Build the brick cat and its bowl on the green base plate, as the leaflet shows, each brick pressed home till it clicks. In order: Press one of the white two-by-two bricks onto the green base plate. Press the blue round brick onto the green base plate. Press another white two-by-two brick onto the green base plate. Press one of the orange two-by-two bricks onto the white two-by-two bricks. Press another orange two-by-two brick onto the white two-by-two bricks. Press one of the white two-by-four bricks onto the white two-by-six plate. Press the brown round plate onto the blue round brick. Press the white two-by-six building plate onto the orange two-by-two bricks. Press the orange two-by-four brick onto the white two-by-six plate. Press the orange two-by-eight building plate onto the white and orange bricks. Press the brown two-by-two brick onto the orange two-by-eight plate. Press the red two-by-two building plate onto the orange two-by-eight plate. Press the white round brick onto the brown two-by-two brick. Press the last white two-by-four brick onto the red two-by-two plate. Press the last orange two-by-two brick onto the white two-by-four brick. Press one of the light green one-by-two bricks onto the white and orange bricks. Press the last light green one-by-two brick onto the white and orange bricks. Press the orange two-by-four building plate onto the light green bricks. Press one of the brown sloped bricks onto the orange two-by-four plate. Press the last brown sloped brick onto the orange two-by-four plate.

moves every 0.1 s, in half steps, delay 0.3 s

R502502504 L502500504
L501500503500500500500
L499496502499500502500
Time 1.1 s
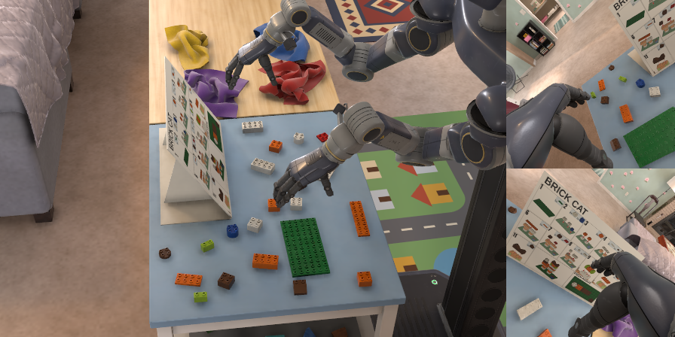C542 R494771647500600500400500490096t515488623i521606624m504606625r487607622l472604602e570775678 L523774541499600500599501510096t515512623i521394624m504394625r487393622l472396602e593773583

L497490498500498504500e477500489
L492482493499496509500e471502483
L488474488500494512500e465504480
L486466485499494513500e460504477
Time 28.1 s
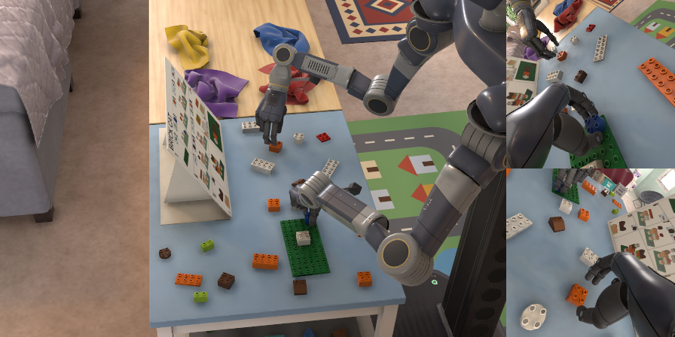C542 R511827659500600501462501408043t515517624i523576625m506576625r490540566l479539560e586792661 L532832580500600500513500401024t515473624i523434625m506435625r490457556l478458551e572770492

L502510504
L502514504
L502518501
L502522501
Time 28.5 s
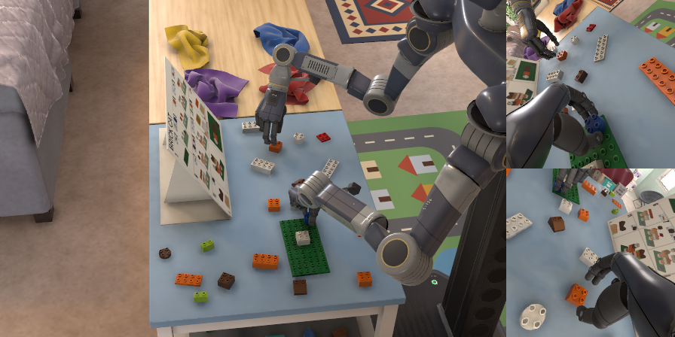C542 R511827659500600501462501408043t515517624i523576625m506576625r490540566l479539560e586792661 L531832580500600500513500401024t515474624i523434625m506435625r490457556l478458551e572770492

hold
hold
L503512502498500499500t501486496i499507498m500506498
L503506502t500501500i500501500m500501500
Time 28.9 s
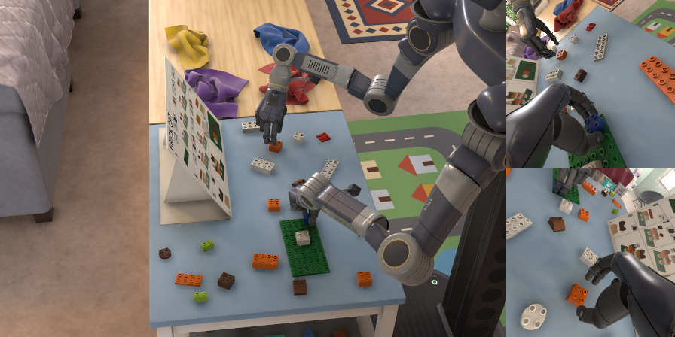C542 R511827659500600501462501408043t515517624i523576625m506576625r490540566l479539560e586792661 L531833580500600501513501401024t515474624i523435625m506436624r490457556l478458551e572771493

L503504502t500502500i500499500m500499500
L503502502t500502500i500497500m500497500
L503500502t500503500i500496500m500496500
L502494504t500507500i500492500m500491500r500501502l500501501
L498476508500496500500r500504504l501502505
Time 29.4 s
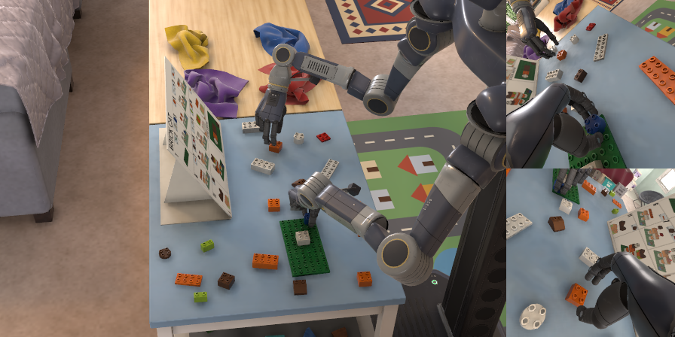C542 R510827659500600501462501408043t515517624i523576625m506576625r490540566l479539560e586792661 L531833580500600500513500401027t515476624i524434625m506435625r490457556l478458551e572771493

L492458518500490500500t500504500r500501505l501501504e495484485
L479456548500476500500t500501500m500498501r500501503l501502504
L466462575499462502500r500499505l500501504
L461480583497456501500l500501504
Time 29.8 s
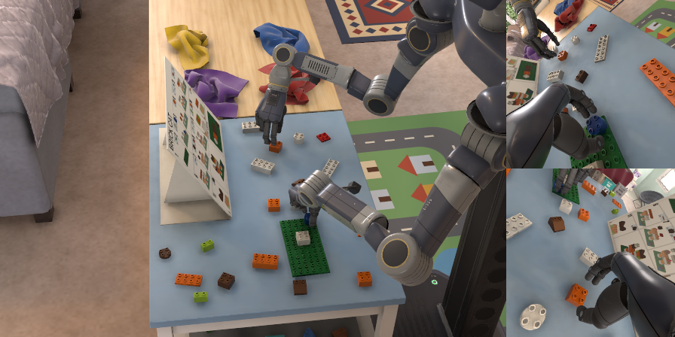C542 R511827659500600501462501408043t515517624i523576625m506576625r490540566l479539560e586792661 L531829581500600500516500401042t515482624i524425625m506426625r490459559l478460553e570769492

L462500577500458500500l500499503
L475518550500472500500r500500502l501500502
L490528522499488502500
L499522506r500501501
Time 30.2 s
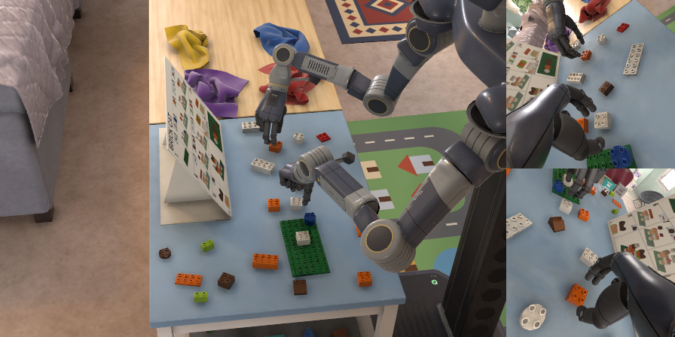C542 R510827659500600501462501408043t515517624i523576625m506576625r490540566l479539560e586792661 L523823596501600500542499409043t515483624i524425625m506424626r490459564l478461558e562769506

Lr500501501
hold
hold
L502504501500510500500e505492475
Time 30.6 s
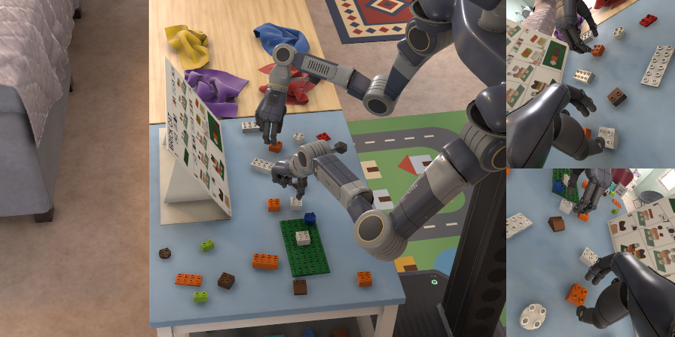C542 R510827659500600501462501408043t515517624i523576625m506576625r490540566l479539560e586792661 L521826600500600499550499414043t515483624i524425625m506425626r490459565l479461560e562771509

L504504498500520500500e502486473
L503506495500528500500
L505508496500532500500
L506506494500534500500
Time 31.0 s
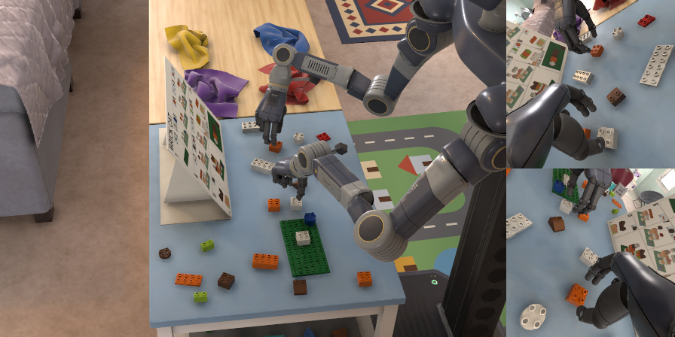C542 R510827659500600501462501408043t515517624i523576625m506576625r490540566l479539560e586792661 L521827600500600500546500411043t515483624i524425625m506425626r490460566l479461560e561769508

L506506494500534500500
L505506496500532500500
L505506496500532500500e503496488
L505512496502532501500
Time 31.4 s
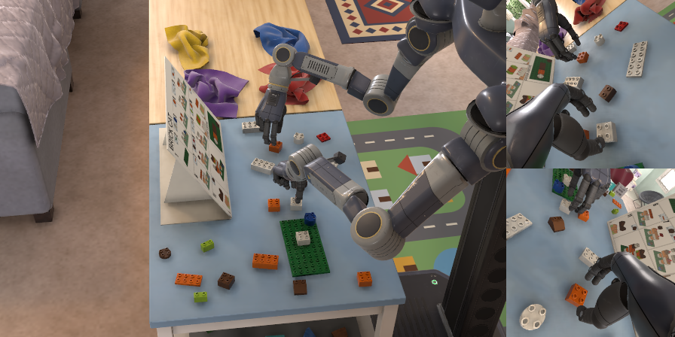C542 R510827659500600501462501408043t515517624i523576625m506576625r490540566l479539560e586792661 L522828599500600500526500403043t515483624i524425625m506425626r490460566l479461560e560767507

L505522496502528501500
L504528498500516500500
L502530501
L502520504
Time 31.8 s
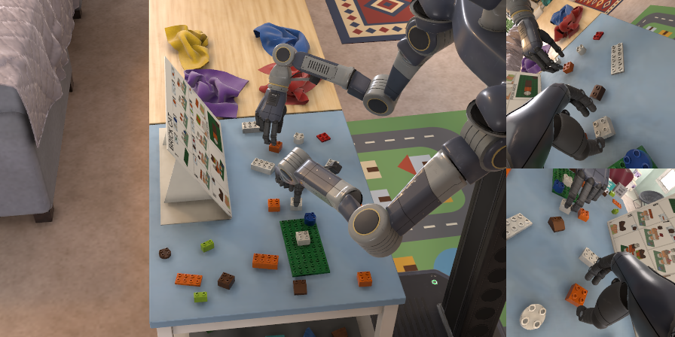C542 R510827659500600501462501408043t515517624i523576625m506576625r490540566l479539560e586792661 L523829597499600500501500400043t515483624i524425625m506425626r490460566l479461560e559766509

hold
hold
R502520501
R502536501497500501500
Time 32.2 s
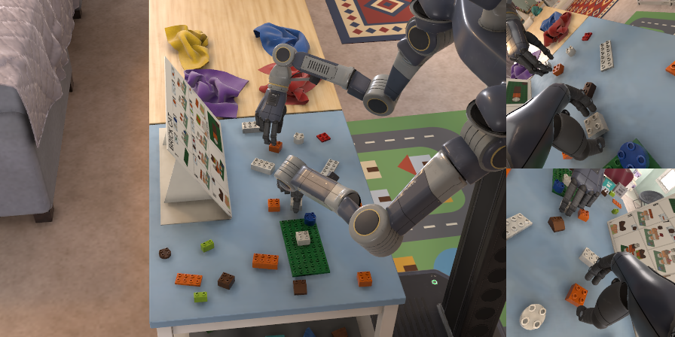C542 R510827659500600501462501408043t515517624i523576625m506576625r490540566l479539560e586792661 L523834597500600501494501400043t515483624i524425625m506425626r490460566l479461560e559769511

R502540501
R500532500
R500520500
R501508503
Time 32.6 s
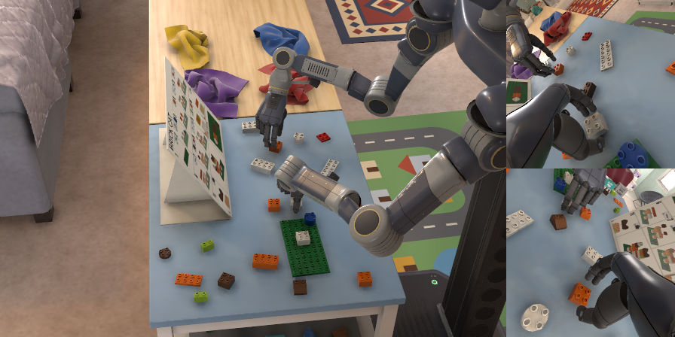C542 R511830658500600500462500408043t515517624i523576625m506576625r490540566l479539560e586792660 L523834597500600501494501400043t515483624i524425625m506425626r490460566l479461560e560769510

hold
hold
Rt500505500i500495500m500495500 Lt500495500i500505500m500505500
hold
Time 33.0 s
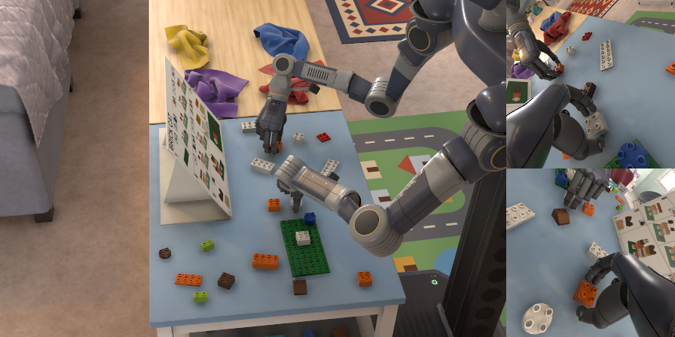C542 R511835658500600500462500408043t515517624i523576625m506576625r490540566l479539560e587792659 L523834597500600501494501400043t515483624i524425625m506425626r490460566l479461560e559769510

Rt500505500i500495500m500495500 Li500505500m500506500
Rt500504500i500495500m500495500 Lt500496500i500505500m500506500
Rt500504500i500495500m500495500 Lt500496500i500505500m500506500
Rt500504500i500495500m500495500 Li500505500m501506500
Rt500501500i500499500m501500500 Lt500501500i500501500m500501499
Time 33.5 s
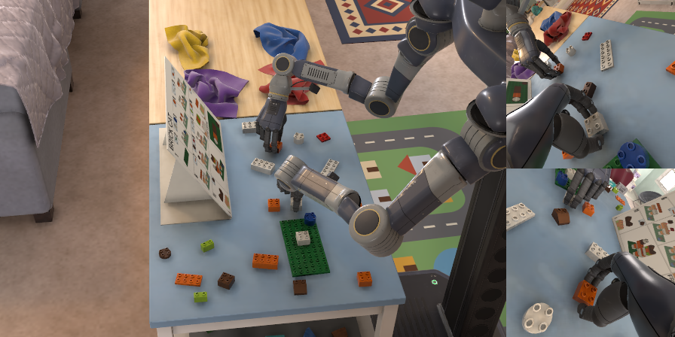C542 R511835658500600500462500408033t515522624i523570625m506570625r490540566l479539560e587792659 L523834597500600501494501400033t515478624i523430625m506430626r490460566l479461560e559769510

Rt501511497i500496498m500496498r500500499l500501499 Lt501489498i499504499m500505498r500500499l500499499
Rt502522494i499491497m500491496r500500497l501500497 Lt502478494i499509497m499510496r500500497l500500497
Rt503528491i498487496m499487495 Lt503470490i499513496m499513494l501500497
R501490503i498486496r500500497l501501497 L500492500r500500497l501500497
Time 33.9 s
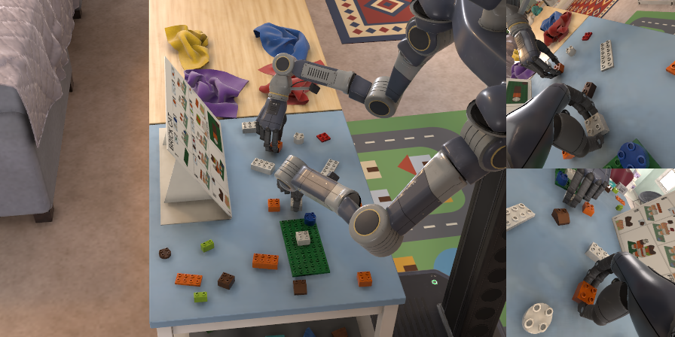C542 R511834658500600500462500408029t515523625i524567626m506568626r490540566l479539560e587792659 L523834597500600501494501400030t515478625i524433626m506434626r490460566l479461560e559769510

R501464503t503527491i498485496m499486495r500500497l501500497 L500472500i498514496m500515494r500500497l501499497
R501452503 L502458489500486500500e507484453
R501454503r500500497l500500498 L505454468498464499500r500500497l500500498
R501468503 L507464453498450499500r500500497l500500498
